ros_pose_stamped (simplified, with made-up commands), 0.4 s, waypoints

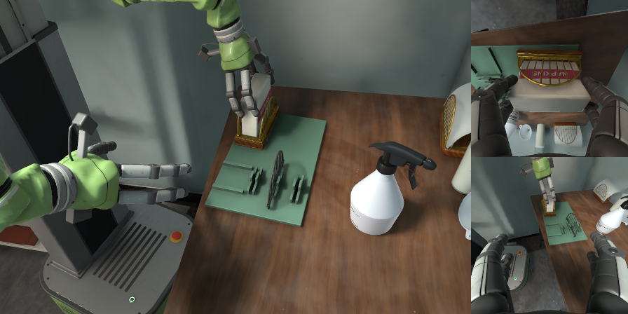R 404 -156 214, 8 82 -56, 99 -2 10, 126, tips 18 -74 147, 18 74 147, -18 74 147, -18 -74 147. L 423 210 106, 32 6 -95, -13 99 1, 101, tips 19 59 147, 18 -58 146, -18 -58 146, -18 58 146. Camera 755 -465 674, -36 60 -71, 89 46 -6
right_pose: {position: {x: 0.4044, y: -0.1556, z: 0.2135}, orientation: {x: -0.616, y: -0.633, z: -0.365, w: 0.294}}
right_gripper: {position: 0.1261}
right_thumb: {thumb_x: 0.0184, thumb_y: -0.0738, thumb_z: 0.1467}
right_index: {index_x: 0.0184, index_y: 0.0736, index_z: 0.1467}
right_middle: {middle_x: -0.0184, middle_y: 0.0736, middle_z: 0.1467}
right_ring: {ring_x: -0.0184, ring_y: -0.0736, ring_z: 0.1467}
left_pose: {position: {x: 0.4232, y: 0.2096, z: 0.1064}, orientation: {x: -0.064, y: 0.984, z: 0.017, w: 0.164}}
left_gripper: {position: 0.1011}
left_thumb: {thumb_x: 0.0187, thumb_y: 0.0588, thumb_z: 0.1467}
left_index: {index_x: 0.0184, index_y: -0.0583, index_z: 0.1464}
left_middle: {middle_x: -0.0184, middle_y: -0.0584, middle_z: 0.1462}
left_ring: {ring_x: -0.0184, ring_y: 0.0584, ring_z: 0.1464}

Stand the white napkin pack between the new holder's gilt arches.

right_pose: {position: {x: 0.4041, y: -0.1555, z: 0.2137}, orientation: {x: -0.616, y: -0.633, z: -0.365, w: 0.294}}
left_pose: {position: {x: 0.4235, y: 0.2104, z: 0.1053}, orientation: {x: -0.064, y: 0.984, z: 0.017, w: 0.164}}
left_gripper: {position: 0.1223}
left_thumb: {thumb_x: 0.0187, thumb_y: 0.0709, thumb_z: 0.1473}
left_index: {index_x: 0.0184, index_y: -0.0708, index_z: 0.1469}
left_middle: {middle_x: -0.0184, middle_y: -0.0709, middle_z: 0.1468}
left_ring: {ring_x: -0.0184, ring_y: 0.0708, ring_z: 0.1470}
